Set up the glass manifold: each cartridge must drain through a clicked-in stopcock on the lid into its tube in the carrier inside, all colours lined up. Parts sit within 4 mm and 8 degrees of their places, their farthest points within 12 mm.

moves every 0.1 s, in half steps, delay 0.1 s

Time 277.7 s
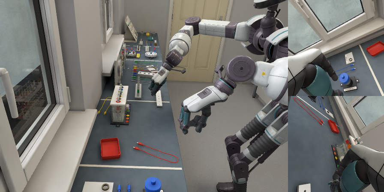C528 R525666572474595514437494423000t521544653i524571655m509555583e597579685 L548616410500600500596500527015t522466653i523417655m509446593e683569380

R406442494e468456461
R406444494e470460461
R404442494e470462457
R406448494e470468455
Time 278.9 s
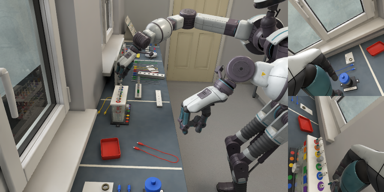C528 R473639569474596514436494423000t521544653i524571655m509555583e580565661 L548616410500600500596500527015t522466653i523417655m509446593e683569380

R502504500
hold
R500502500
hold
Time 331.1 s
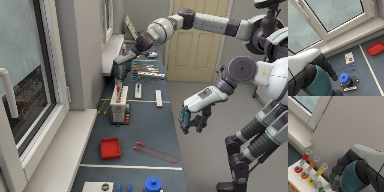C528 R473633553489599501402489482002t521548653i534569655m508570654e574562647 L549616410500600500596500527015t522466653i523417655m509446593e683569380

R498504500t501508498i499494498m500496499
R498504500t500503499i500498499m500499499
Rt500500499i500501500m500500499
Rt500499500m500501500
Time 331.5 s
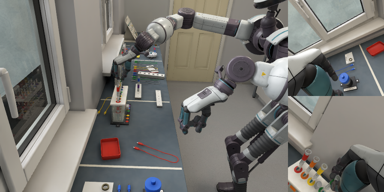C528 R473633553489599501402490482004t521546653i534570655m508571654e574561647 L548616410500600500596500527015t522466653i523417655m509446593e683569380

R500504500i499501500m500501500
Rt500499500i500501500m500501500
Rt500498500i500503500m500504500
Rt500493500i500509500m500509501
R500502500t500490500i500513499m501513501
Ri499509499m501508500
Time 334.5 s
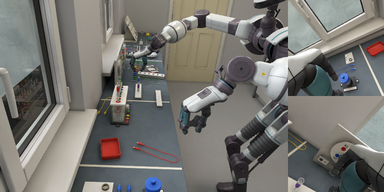C528 R498654639490599505401490505030t522533653i534583655m509583654e617569703 L548616410500600500596500527015t522466653i523417655m509446593e683569380

R511546536500504500500e514520509
R505532520
R502528510
R500516502
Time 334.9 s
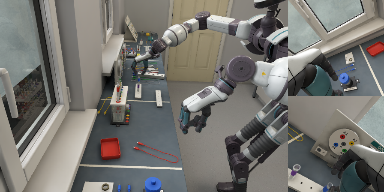C528 R500663646490599506401490507030t522533653i534583655m509583654e620573705 L548616410500600500596500527015t522466653i523417655m509446593e683568380

hold
hold
hold
R500510500502502500500
R500522502
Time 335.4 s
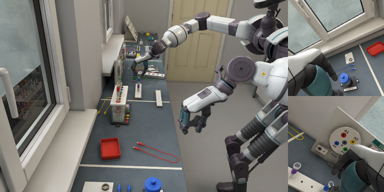C528 R500664646490599506401490507030t522533653i534583655m509583654e620574705 L548616410500600500596500527015t522466653i523417655m509446593e683568380

R500532502
R500532500
R500530500
R500524500e494506496
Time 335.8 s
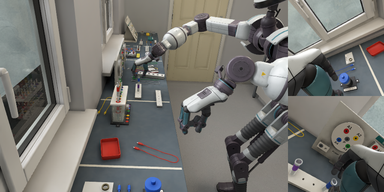C528 R500670646490599507401490508030t522533653i534583655m509583654e619577704 L548616410500600500596500527015t522466653i523417655m509446593e683568380

R500514500
hold
hold
Rt500501500i500498500m500499500
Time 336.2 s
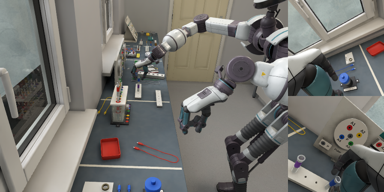C528 R500673646490599507401490508030t522533653i534583655m509583654e618578704 L548616410500600500596500527015t522466653i523417655m509446593e683569380

Rt500504500i500495500m500496500
Ri500495500
Ri500495500m500496500
Rt500503500i500495500m500496500
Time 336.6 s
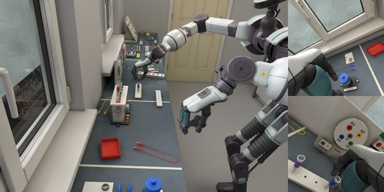C528 R500673646490599507401490508022t522536653i534578655m509580654e618578704 L548616410500600500596500527015t522466653i523417655m509446593e683569380

Ri500495500m500496501
Rt500503501i500494500m500496501
Rt499503501i500494500m500495500
Rt499504500i500494499m500494499
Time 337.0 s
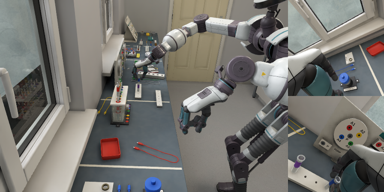C528 R500673646490599507401490508014t522539653i534572655m509575655e618578704 L548616410500600500596500527015t522466653i523417655m509446593e683569380

Rt500506500i500494500m500494500
Rt500506500m500495500
Rt500502499i499500499m500499499
Rt501507497i499498498m500497497
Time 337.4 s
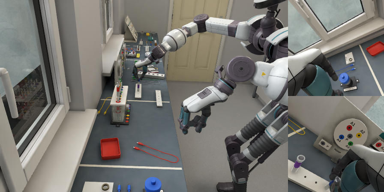C528 R500673646490599507401490508005t521543654i534566655m509570655e618578704 L548616410500600500596500527015t522466653i523417655m509446593e683569380

Rt501512496i498496498m499495497
Rt501513496i499495498
Ri499494498m499494498
hold
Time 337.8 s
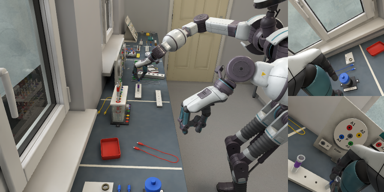C528 R500673646490599507401490508003t521545653i534566654m508570654e618578704 L548616410500600500596500527015t522466653i523417655m509446593e683569380

Rm500493497
hold
R500496500
R500482500
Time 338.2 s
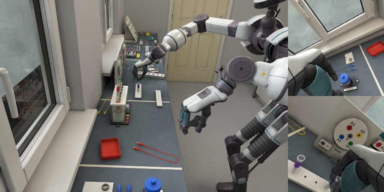C528 R500673646490599507401490508002t522545653i534565654m509570654e618578704 L548616410500600500596500527015t522466653i523417655m509446593e683569380

R500464498
R495440482
R491424464e488464492
R482414445e473458481
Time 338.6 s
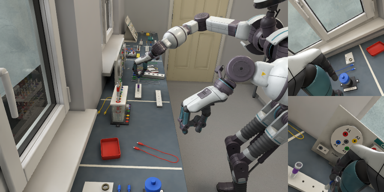C528 R499664644490599507401489508002t522545653i534565654m509570654e619576704 L548616410500600500596500527015t522466653i523417655m509446593e683569380

R479416433e465460473
R477416427e463462469
R477418427e461462466
R475422423e456462460
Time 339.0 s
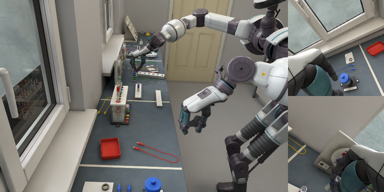C528 R495646630490599507401490508002t522545653i534565654m509570654e613567700 L548616410500600500596500527015t522466653i523417655m509446593e683569380

R475432417e450466452
R470446407e444476444
R466458399e439478434
R466470395e439480428
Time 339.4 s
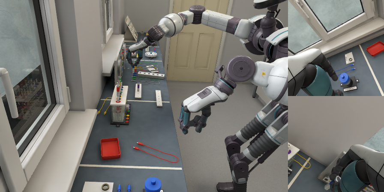C528 R489633612490599507401490508002t522545653i534565654m509570654e602560690 L548616410500600500596500527015t522466653i523417655m509446593e683569380

R466474395e439484422
R468482395e441492420
R468478395e445492418
R468476395500500502500e449492416
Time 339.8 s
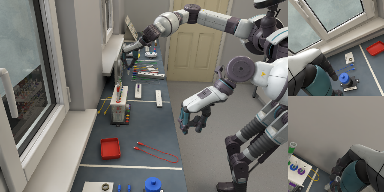C528 R482628590491599507401490508002t522545653i534565654m509570654e589557674 L548616410500600500596500527015t522466653i523417655m509446593e683569380

R468478397e453492414
R470482405e459494418
R473486417t499511497i499496499e467496427
R479502435e474506441
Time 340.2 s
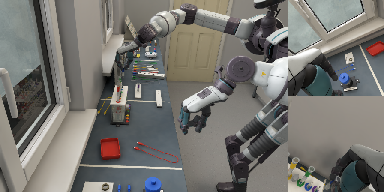C528 R475623569491599507401490508002t522545653i534565654m509570654e579555656 L548616410500600500596500527015t522466653i523417655m509446593e683569380

R486516455e480512457
R491520478e489510476
R498520494
R500514500
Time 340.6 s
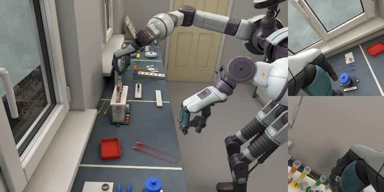C528 R472626561491599507401490508002t521545653i534565654m509570654e575557646 L548616410500600500596500527015t522466653i523417655m509446593e683569380

hold
hold
hold
R500508500500502498500
R502514500
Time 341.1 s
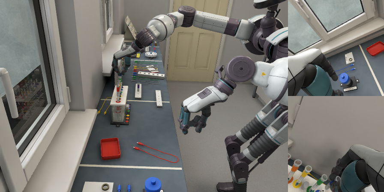C528 R472628561490599507401490508002t521545653i534565654m509570654e574558646 L548616410500600500596500527015t522466653i523417655m509446593e683569380

R502518498500500498500
R500516500
R500518500
R500520500
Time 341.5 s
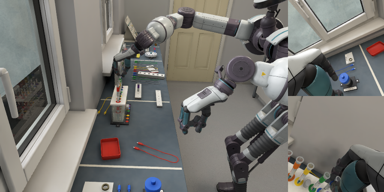C528 R472631561492599507401491508002t521545653i534565654m509570654e574560645 L548616410500600500596500527015t522466653i523417655m509446593e683569380

R500524500
R500528500
R500526500
Re500504500
